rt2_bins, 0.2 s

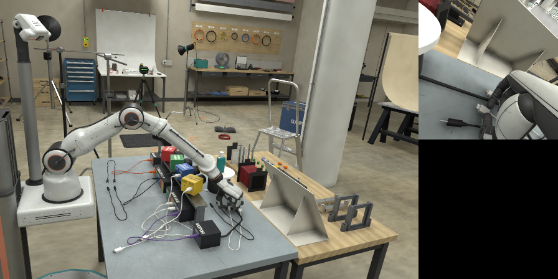R 826 -156 4, 0 0 -100, 94 -34 0, 1, tips 25 50 154, 26 83 156, 9 62 94, -14 57 84, -30 58 76. Base. Camera 141 -1392 836, 38 87 -31, 92 -38 8

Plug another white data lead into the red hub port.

0 128 128 144 128 128 128 255 128 129 128 128 127 128 128 129 126 128 129 126 128 129 127 128 128 128
